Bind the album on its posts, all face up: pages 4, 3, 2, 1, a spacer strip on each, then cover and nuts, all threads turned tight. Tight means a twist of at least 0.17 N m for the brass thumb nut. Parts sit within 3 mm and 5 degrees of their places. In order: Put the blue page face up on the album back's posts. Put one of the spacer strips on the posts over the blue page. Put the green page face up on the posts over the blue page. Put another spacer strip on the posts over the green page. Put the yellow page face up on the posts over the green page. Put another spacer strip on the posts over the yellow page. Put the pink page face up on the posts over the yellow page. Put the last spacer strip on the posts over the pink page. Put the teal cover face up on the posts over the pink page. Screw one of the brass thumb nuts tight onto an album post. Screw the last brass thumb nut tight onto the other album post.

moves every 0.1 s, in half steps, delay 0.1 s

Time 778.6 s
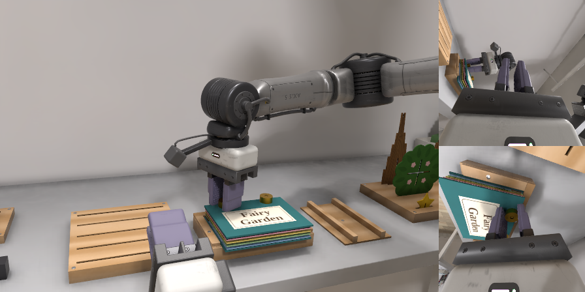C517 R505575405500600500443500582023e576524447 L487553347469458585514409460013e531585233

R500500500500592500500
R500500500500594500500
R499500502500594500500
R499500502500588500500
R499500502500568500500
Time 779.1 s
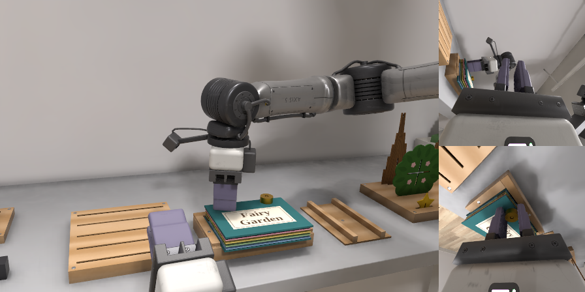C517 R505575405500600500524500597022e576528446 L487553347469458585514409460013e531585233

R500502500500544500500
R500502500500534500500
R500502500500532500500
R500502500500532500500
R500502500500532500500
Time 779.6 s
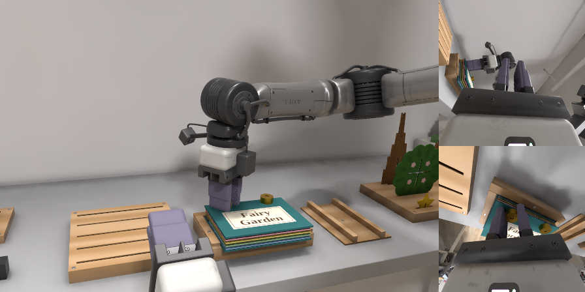C517 R505575405500600500558500581022e576530446 L487553347469458585514409460013e531585233

R500502500500534500500
R500502500500532500500
R500502497500532500500
R500500497500532500500
R500500497500532500500
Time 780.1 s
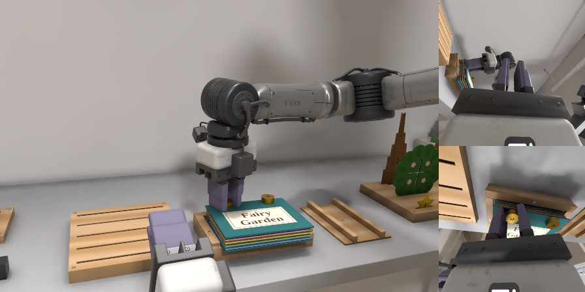C517 R505575406500600500579500561023e577531445 L487553348469458585514409460013e531585233

R498500499500530500500
R497500498500518500500
hold
hold
R500500497499526502500
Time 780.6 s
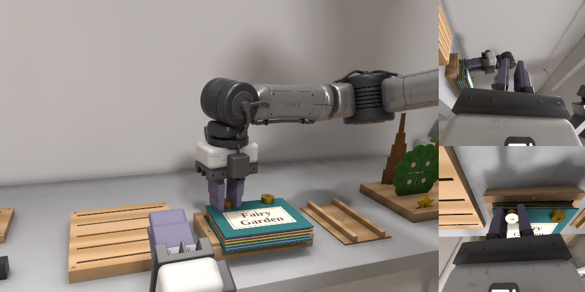C517 R505575406501600501588499547023e576532445 L487553348469458585514409460013e531585233

R500500497499552502500
R500500497500562500500
R498500499500562500500
R497500500500562500500e500506497
R498500499500564500500
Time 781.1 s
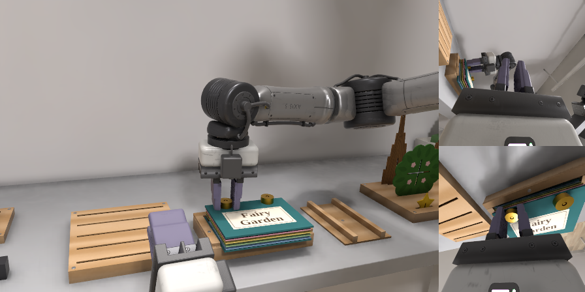C517 R506575405500600500600500503023e577534444 L487553347469458585514409460013e531585233

R498500499500564500500
R497500500499564502500
R497500500499564502500
R497500500500558500500
R497500500500536500500
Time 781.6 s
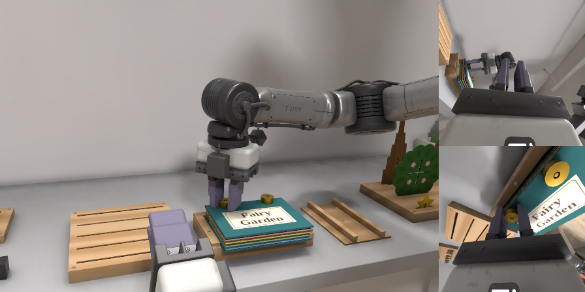C517 R506575405500600499585500448022e577538443 L487553347469458585514409460013e531585233

R500500500500514500500
hold
hold
R499500502500512500500
R499500502500524500500
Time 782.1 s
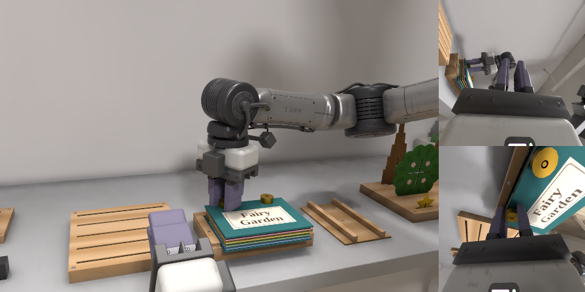C517 R505575405500600499579500438022e577538443 L487553347469458585514409460013e531585233

R498500499500530500500
R498500499500528500500
R497500500500518500500
hold
hold
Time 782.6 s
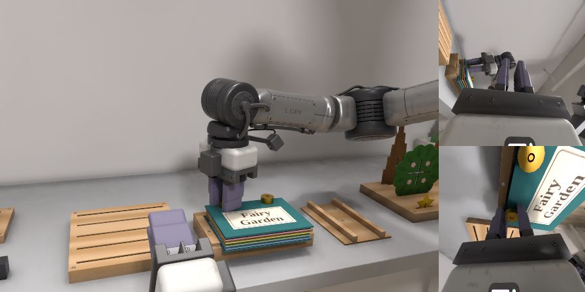C517 R505575405500600499565499424023e577539442 L487553347469458585514409460013e531585233

R499500502502502501527
hold
hold
hold
hold
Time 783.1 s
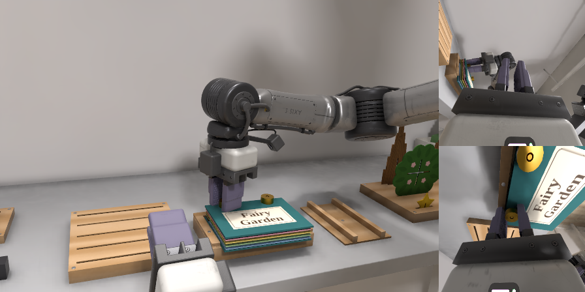C517 R505575405500600500565500424030e577539442 L487553347469458585514409460013e531585233

hold
hold
hold
R501496498
R500476500
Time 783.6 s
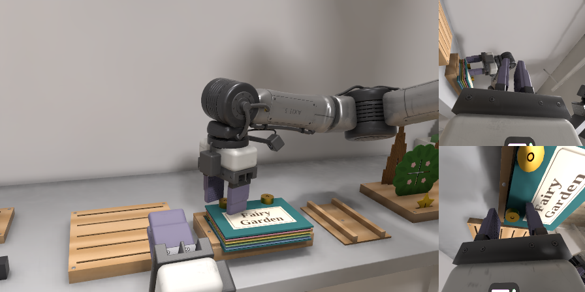C517 R505575405500600500565500424050e577539442 L487553347469458585514409460013e531585233

R502450501e493492500
R508428506e497498498
R518418513e503502500
R533416523e511498508
R544418534e522486521
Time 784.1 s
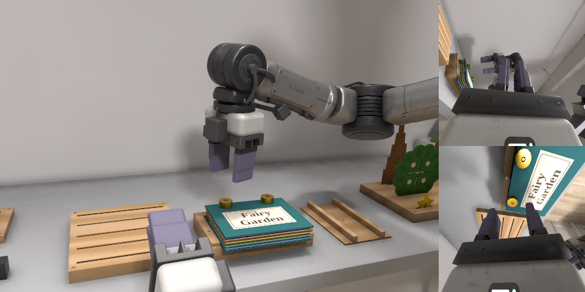C517 R509556408499600500565500424050e578538443 L487553347469458585514409460013e531585233

R538436532e523476524
R517468517e512484514
R503494502498498499500e502494504
hold
hold
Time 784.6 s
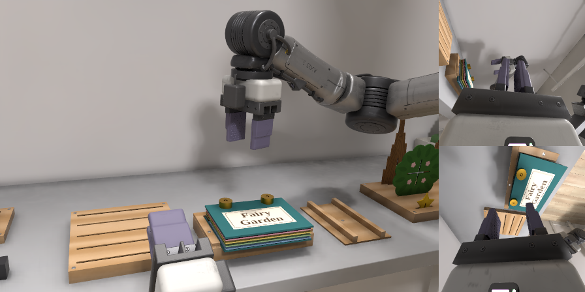C517 R514548412500600499565500424050e581535446 L487553347469458585514409460013e531585233

hold
hold
hold
hold
hold
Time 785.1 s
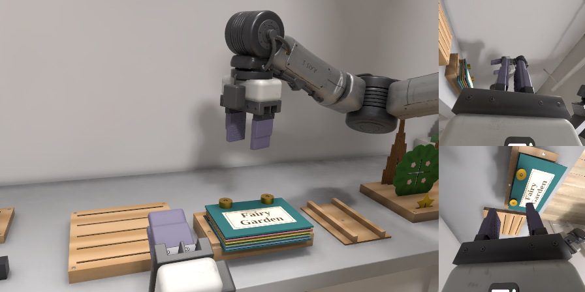C517 R514548412500600499565500424050e581535446 L487553347469458585514409460013e531585233

hold
hold
hold
hold
hold
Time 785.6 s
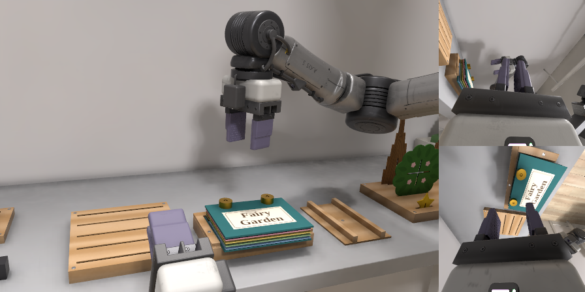C517 R514548412500600499565500424050e581535446 L487553347469458585514409460013e531585233

done
